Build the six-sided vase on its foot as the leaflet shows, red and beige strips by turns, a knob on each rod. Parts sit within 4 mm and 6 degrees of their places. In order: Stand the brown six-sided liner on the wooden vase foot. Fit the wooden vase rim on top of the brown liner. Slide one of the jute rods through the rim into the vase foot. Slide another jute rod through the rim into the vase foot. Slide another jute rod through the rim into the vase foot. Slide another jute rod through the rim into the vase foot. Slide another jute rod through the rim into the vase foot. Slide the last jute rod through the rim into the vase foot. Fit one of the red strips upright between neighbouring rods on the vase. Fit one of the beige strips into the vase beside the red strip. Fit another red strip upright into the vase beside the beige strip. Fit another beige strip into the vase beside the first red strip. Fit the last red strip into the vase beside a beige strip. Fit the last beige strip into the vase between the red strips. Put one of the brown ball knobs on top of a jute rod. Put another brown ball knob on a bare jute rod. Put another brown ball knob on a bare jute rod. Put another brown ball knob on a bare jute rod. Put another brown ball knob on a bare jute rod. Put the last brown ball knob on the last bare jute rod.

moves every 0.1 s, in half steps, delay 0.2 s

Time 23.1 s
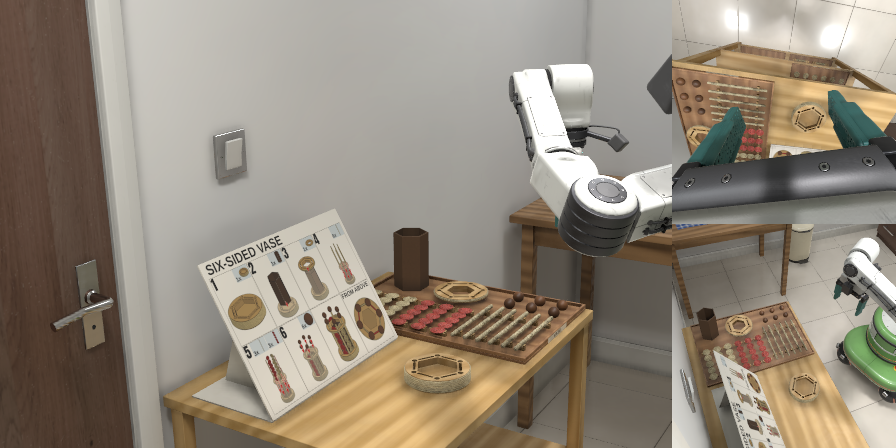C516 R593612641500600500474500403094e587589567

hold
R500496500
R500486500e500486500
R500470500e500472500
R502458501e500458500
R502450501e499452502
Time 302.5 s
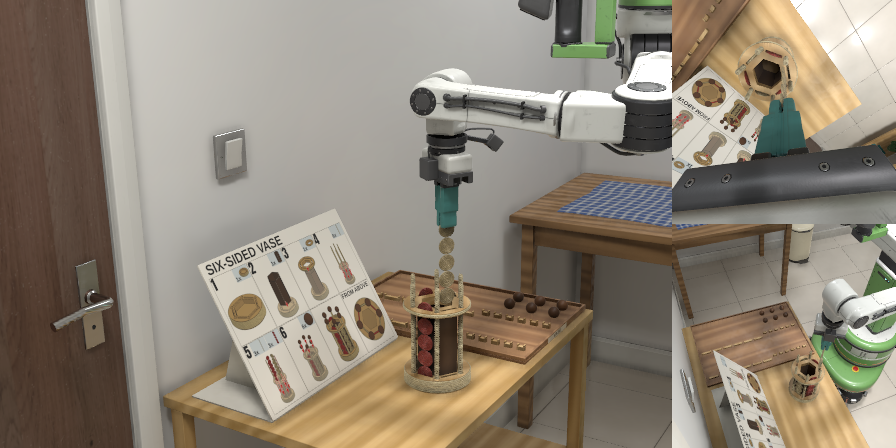C516 R540612635500600500541500409002e609558589

R503506495
R501510498
R500510500
R500510500
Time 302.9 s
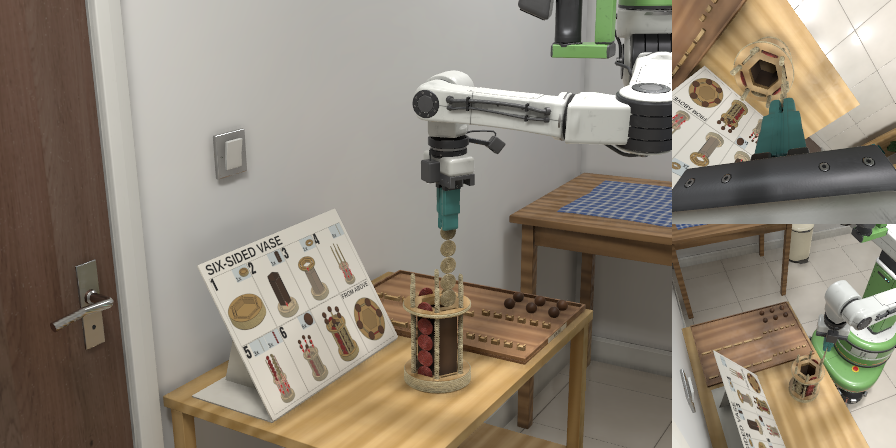C516 R540612633500600500541500409002e610558589

R501510502
R500508500
hold
hold
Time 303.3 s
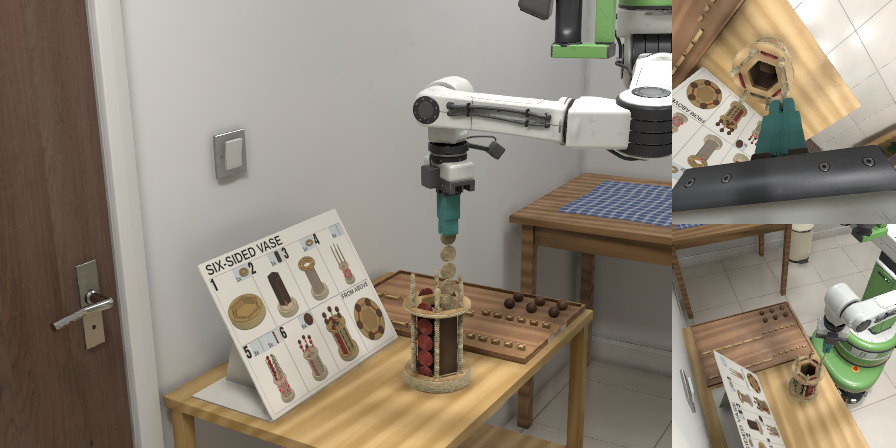C516 R540615633500600501541501409002e610560589

hold
R502514499
R502530499
R500550500e501522504
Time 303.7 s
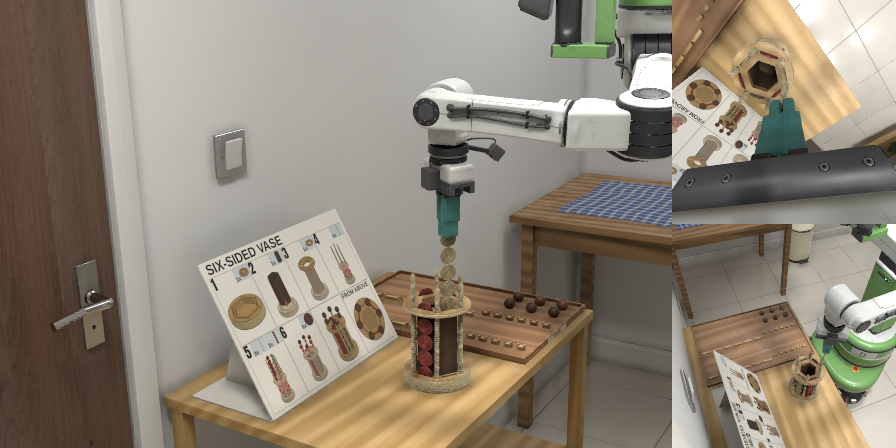C516 R540616633500600501541501409002e610561589

R500564500e504530505
R500574500e504540507
R500576500501500502500e508540506
R500570500
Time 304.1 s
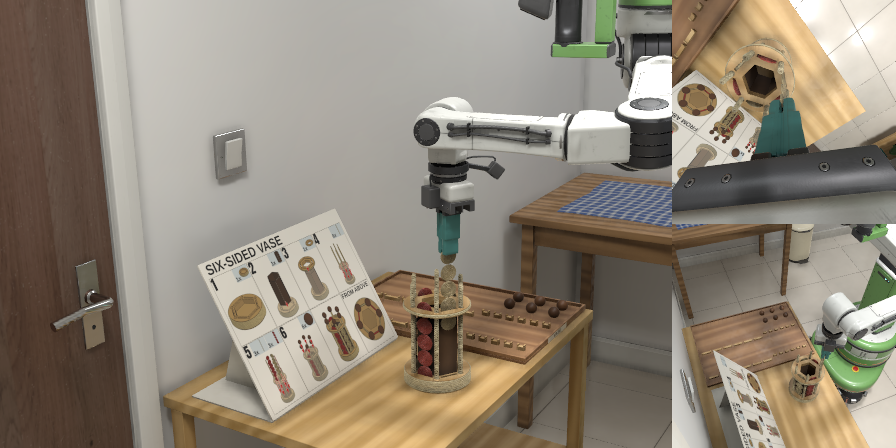C516 R540627633500600501541500409002e611567590

R502560499
R502544499
R500528500
R500514500
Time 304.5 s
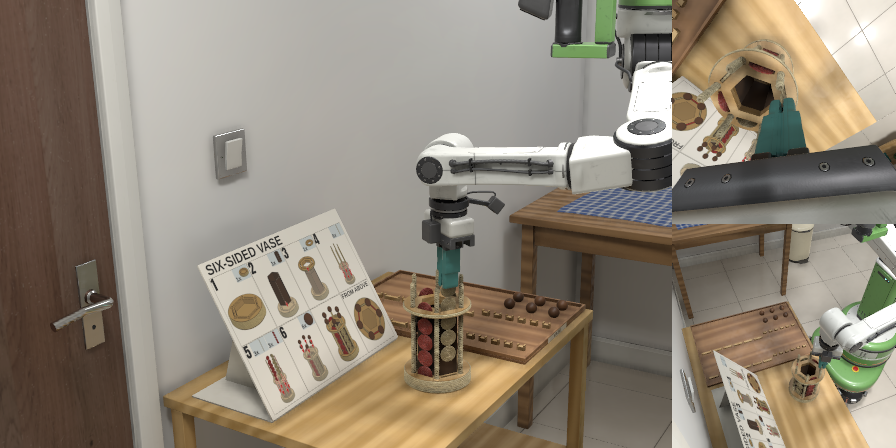C516 R540642633500600501541501409002e612574592

hold
R500500500
hold
hold
hold
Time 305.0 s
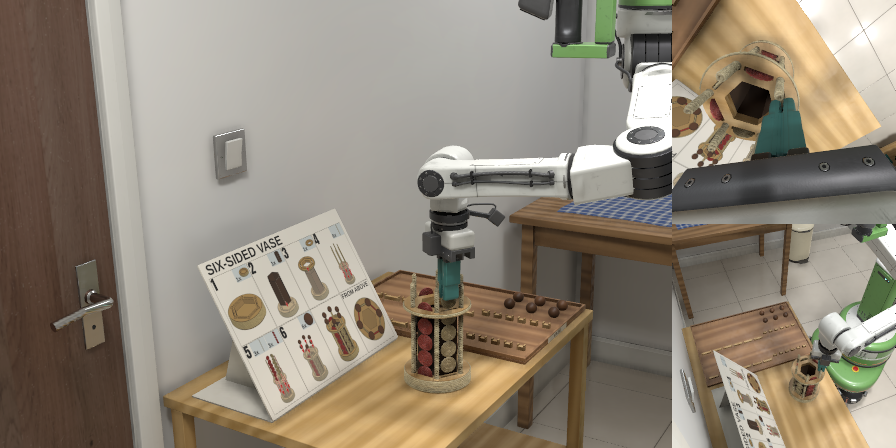C516 R540645633499600501541501409002e612576592

R502500499
R502504501
R502508501
R500510500
R500510500
R500510500
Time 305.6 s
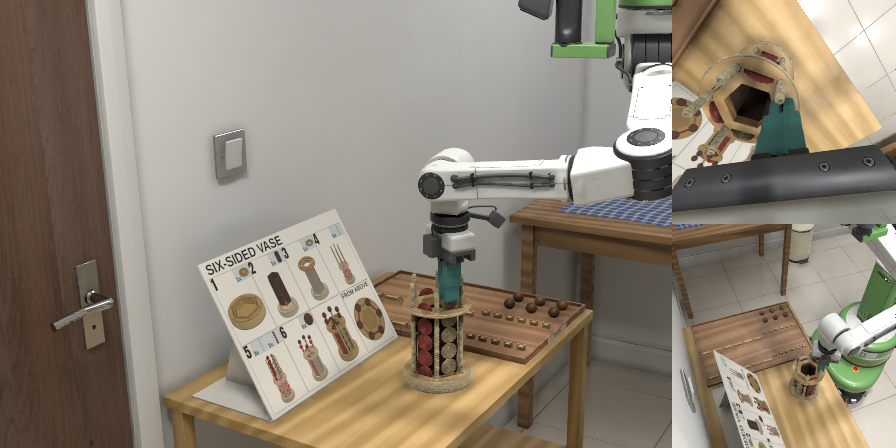C516 R541646633499600501541501409002e612576592

R500510500
R501510502
R501512502
hold
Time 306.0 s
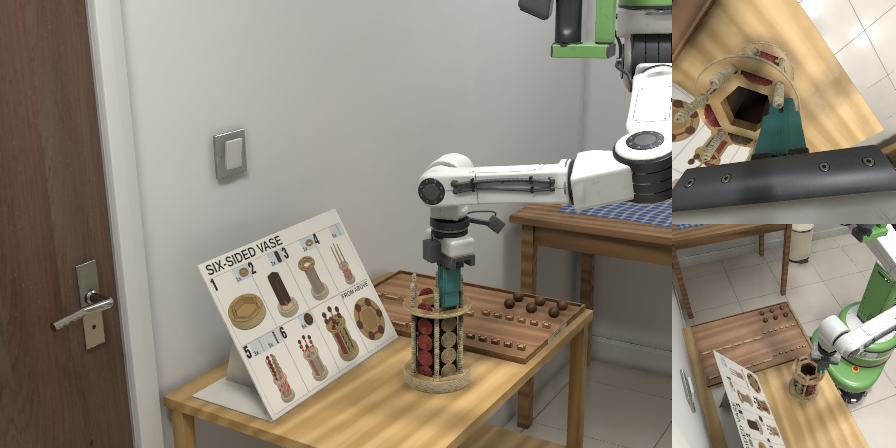C516 R541648633499600501541501409003e612578593

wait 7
R500500500500500500513
hold
hold
hold
hold
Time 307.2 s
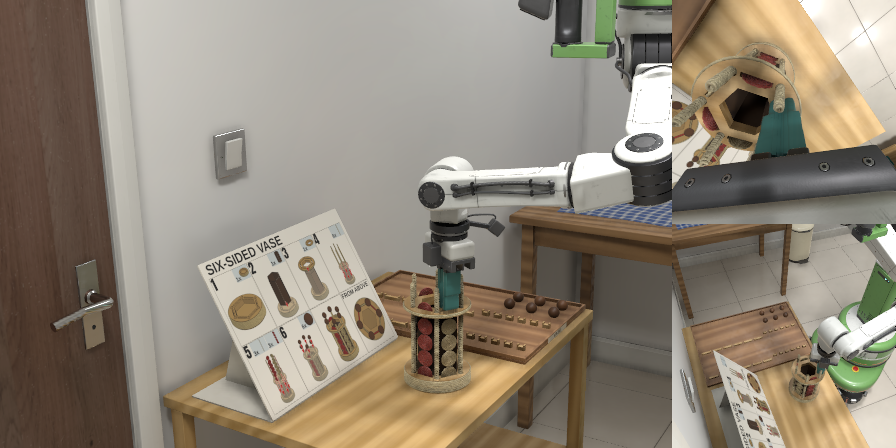C516 R541649633500600501541501409003e612578593

hold
R500494500
R500478500
R500456500
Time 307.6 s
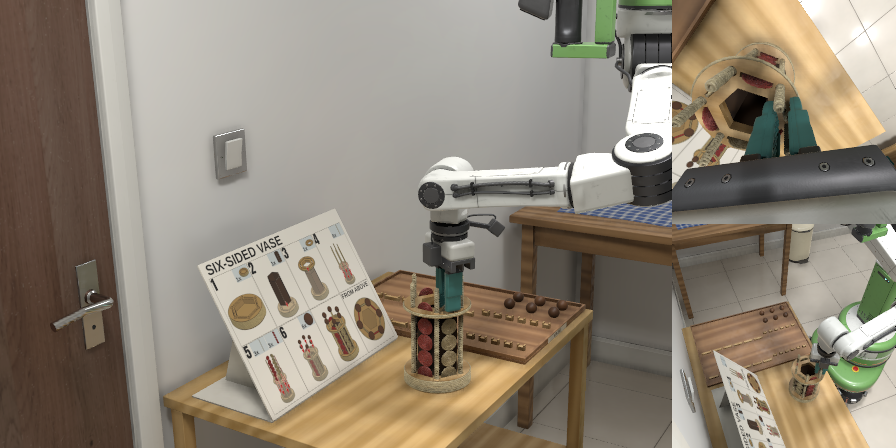C516 R541649633500600501541501409016e612578593

R502430501
R505418511500502500519
R520436542500506500500e492470494
R536464575500510500500e485484500
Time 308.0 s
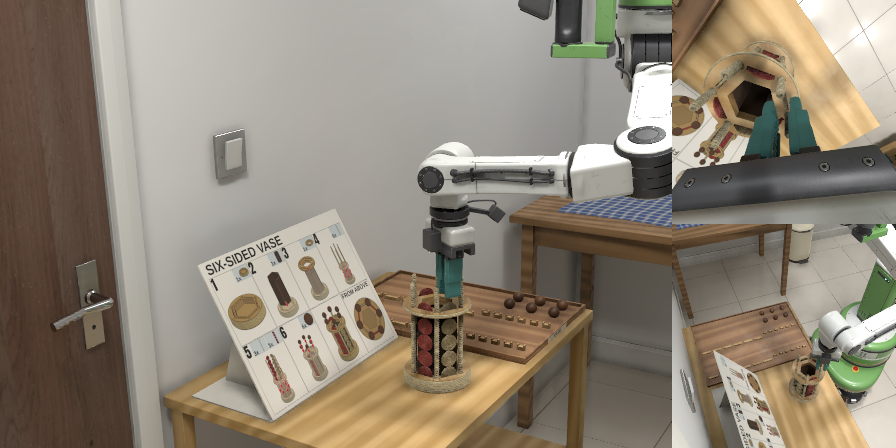C516 R541638634499600501541501409016e612572591

R546486595500512500500e476500509
R547498599500514500500e467508516
R548504601499514498500
R550508600499514498500
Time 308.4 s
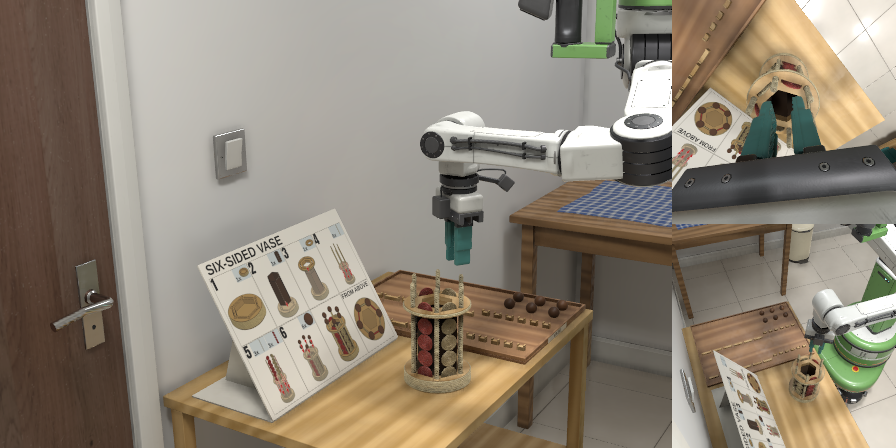C516 R548631650499600500534501406030e607571593

R553516597500516500500
R556526592502516499500
R557536588502514499500e457536539
R555544584500514500500
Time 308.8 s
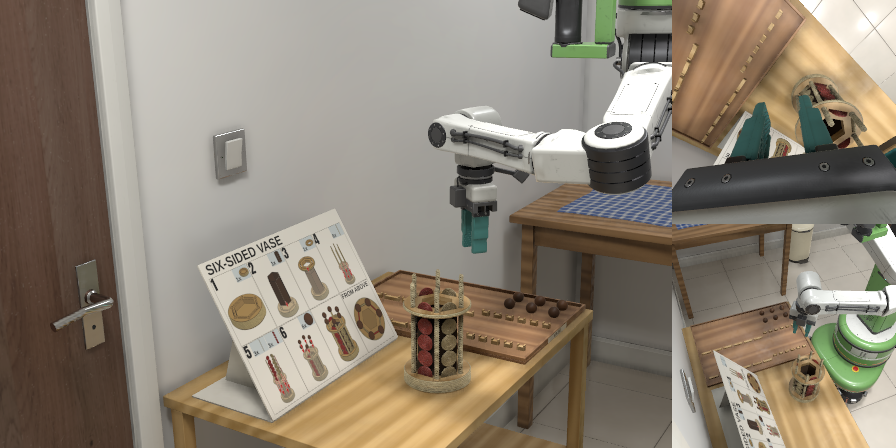C516 R559634671499600500523500403035e598577599

R558552579500514500500
R560556577500514500500
R559558575500514500500
R557560575500514500500
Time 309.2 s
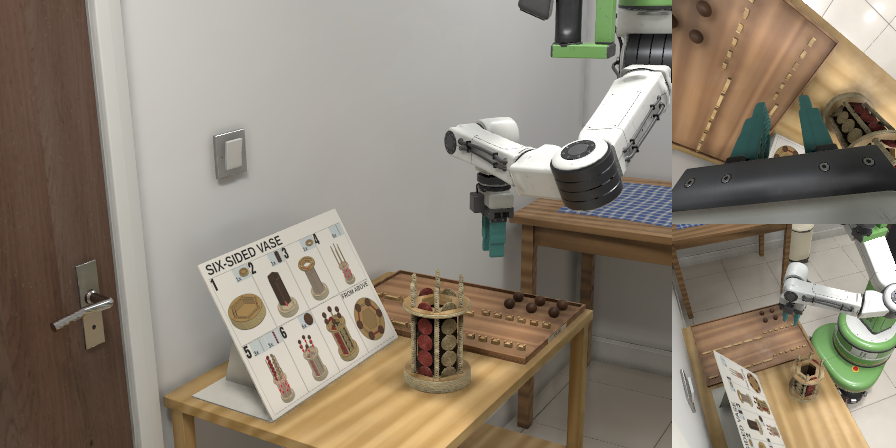C516 R570643686499600500514500401035e591584606

R557560575502514499500
R556558573502514499500e479552571
R556562571500514500500e479550573
R552566566500514500500
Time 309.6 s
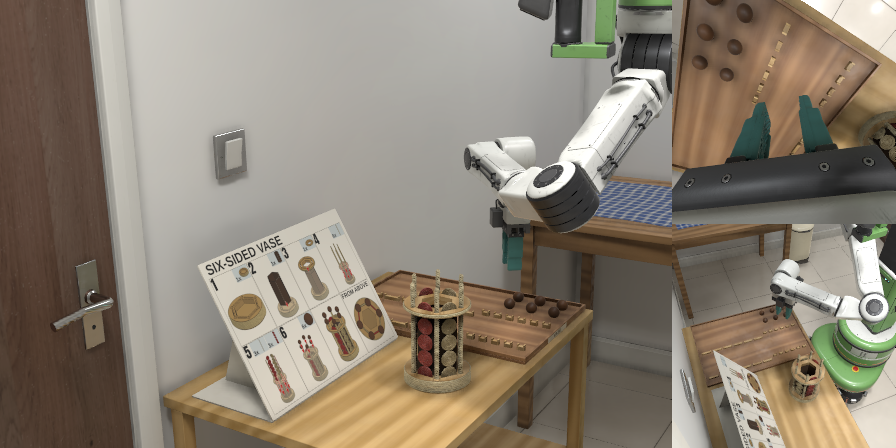C516 R584657704500600500503500400035e584599623

R545568554500510500500
R532564539500506500500
R517550522500504500500
R507534509
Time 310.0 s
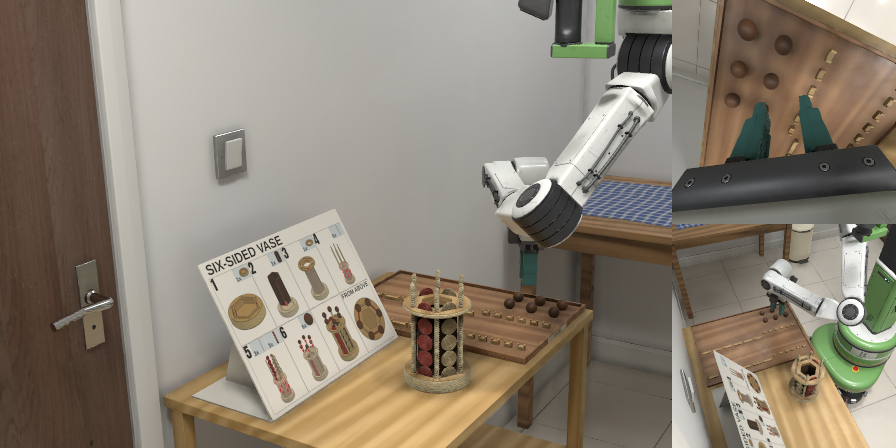C516 R594672717500600500494500400035e584609636

R501516502
hold
R500500500
hold
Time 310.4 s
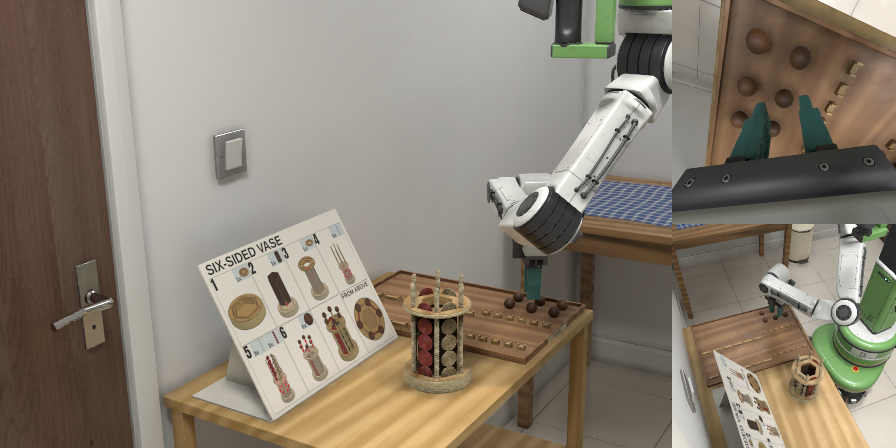C516 R596678719500600500493500400035e584611637

R500502500
R500512500
R499524498
R499532498
R500530500
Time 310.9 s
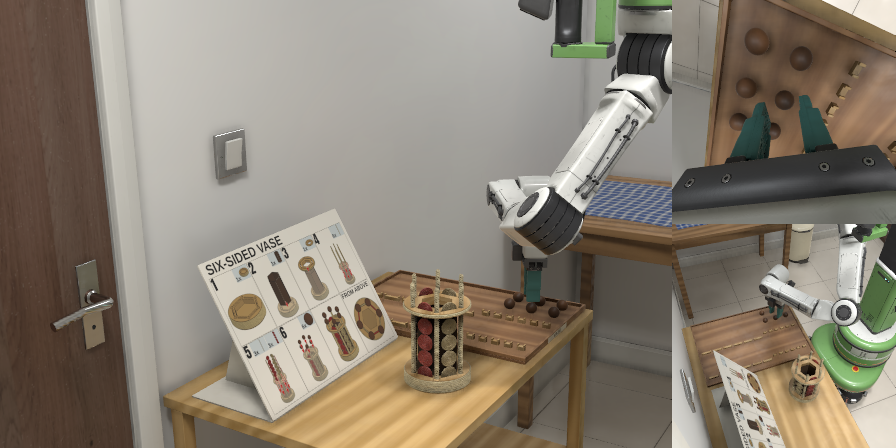C516 R596681719500600500493500400035e585611637

R500524500
R500518500
R500510500
hold
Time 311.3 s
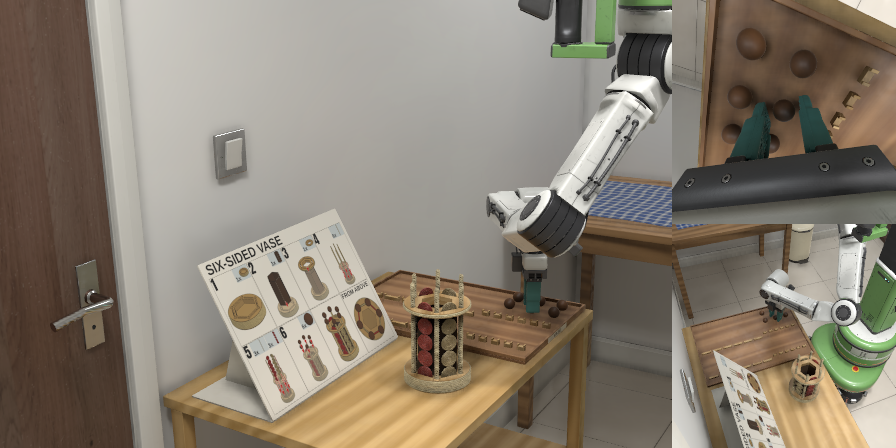C516 R595686719500600500493500400035e586613638

R500498500500500500497
hold
hold
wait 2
R500500500500500500497
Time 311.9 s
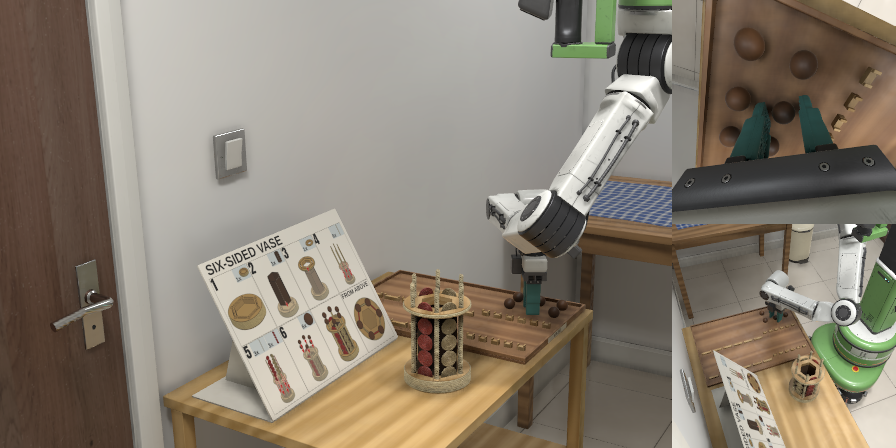C516 R595687719500600500493500400031e586613638

hold
R502500499500500500497
hold
R501500502500500500497
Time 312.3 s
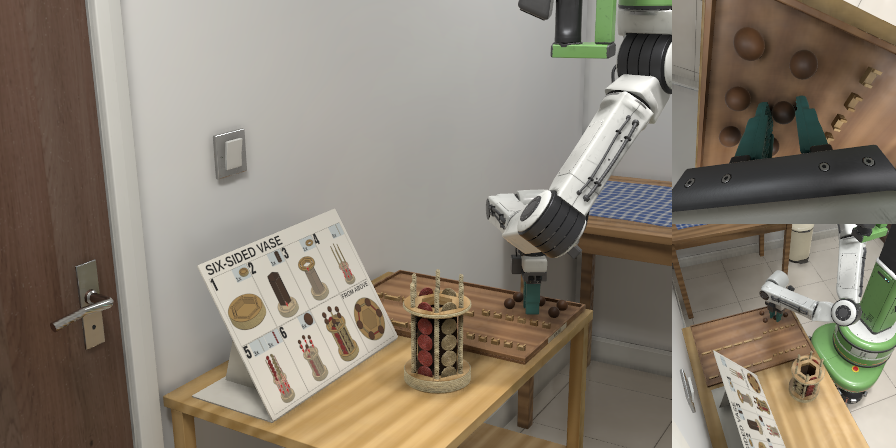C516 R595687719500600500493500400026e586613638

hold
R500500500500500500497
hold
R500500500500500500497
R500498500
R500488500
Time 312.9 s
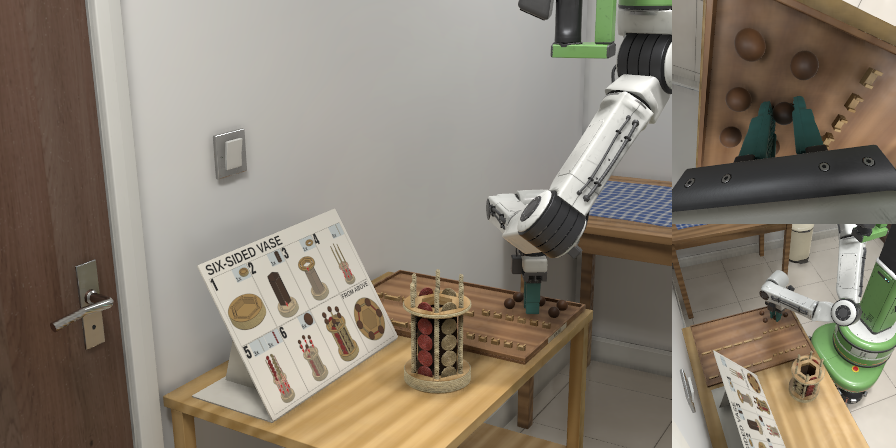C516 R596687719500600500493500400023e586613638

R500470500
R494450493500496500500
R486432481500490500500
R473426464500480500500
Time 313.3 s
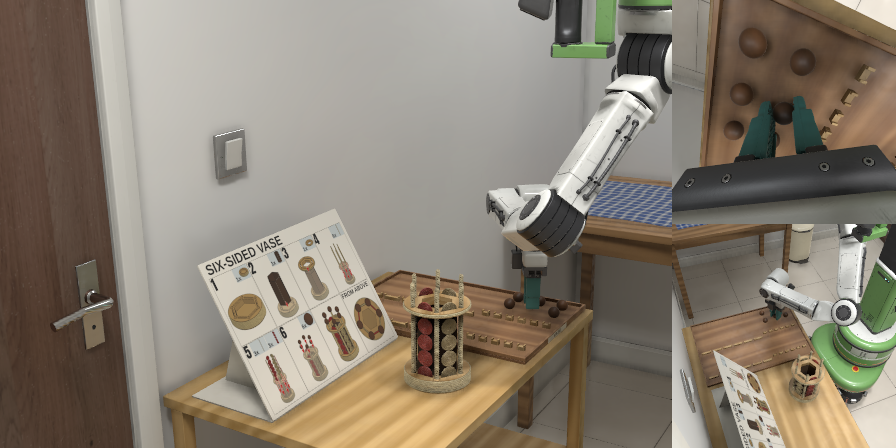C516 R595683719500600500493500400023e586612638

R462432448500472500500
R453438439500466500500e515462435
R450442435500462500500
R450442435499462498500
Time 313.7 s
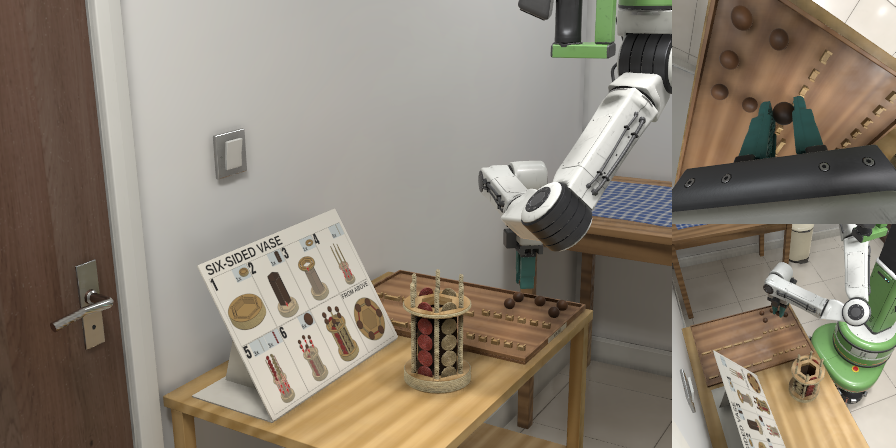C516 R587666709500600500513500401023e587605626

R450442435499464498500
R450444435500464500500
R450444435500464500500
R448442436500462500500
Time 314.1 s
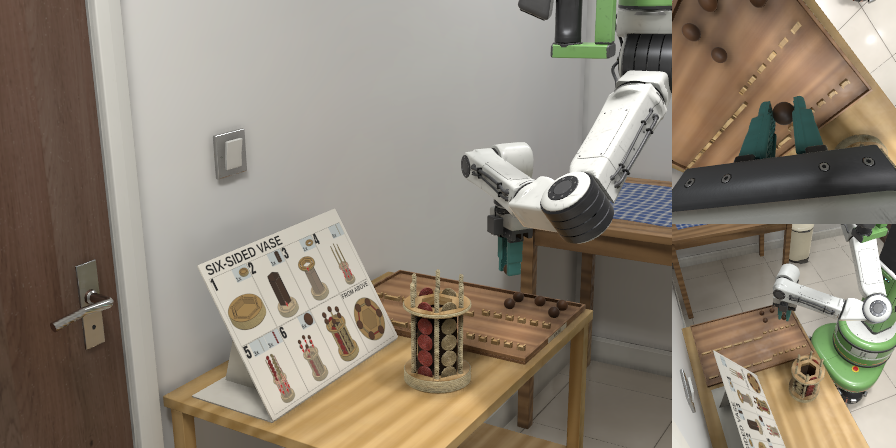C516 R578655697500600500536500407023e592599616

R448442436498462501500e521466463
R450444435498464501500e517464466
R450446435500464500500e510446462
R451450433500464500500e509438460
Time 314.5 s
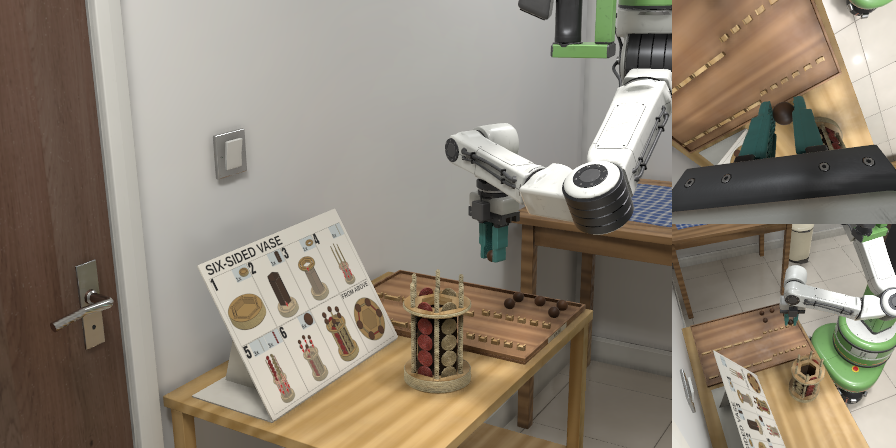C516 R566641681500600500563500422023e599591606

R451456431500464500500e517452466
R450466429500464500500e524472474
R451474425500462500500e526482480
R450484421498462501500e524486483
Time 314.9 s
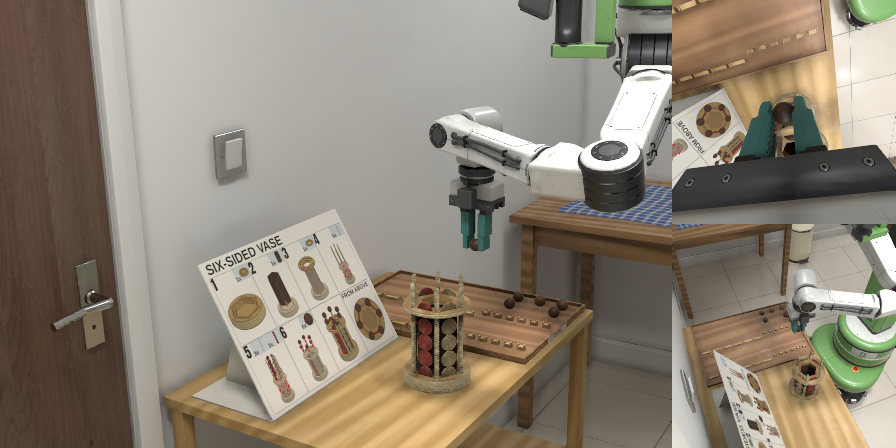C516 R555632666500600501582500442023e602581598

R451492416498464501500e525490485
R453500416500464500500e521492488
R454504413500464500500e518494491
R456504419498466501500e511498495
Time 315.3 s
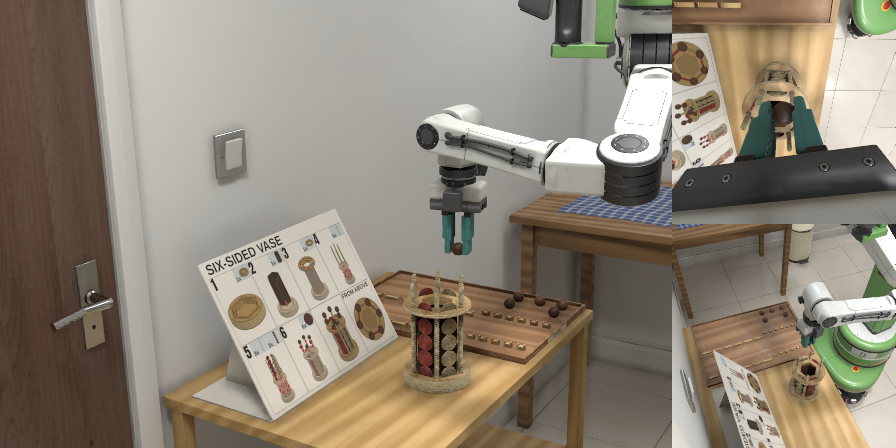C516 R546630651500600500593500464023e606579596

R461504428498470501500e507496496
R470504446501476502500e503496497
R481502464501484502500
R490502480498492501500
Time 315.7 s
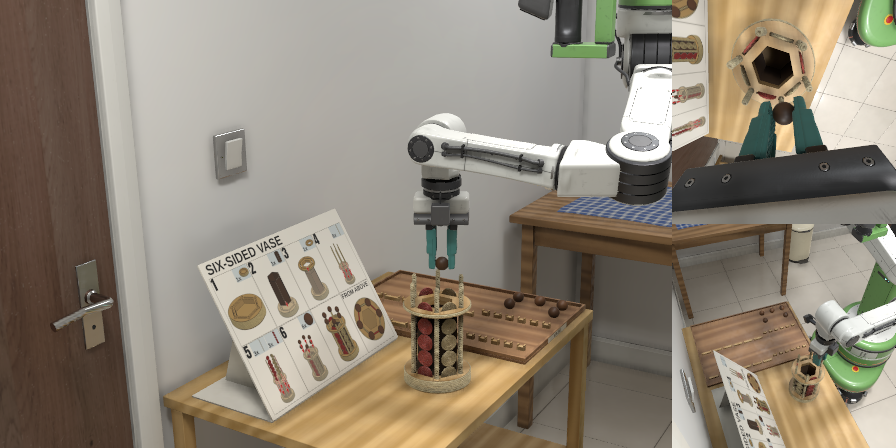C516 R536631633500600500599500489023e609578594

hold
R498500499
hold
hold
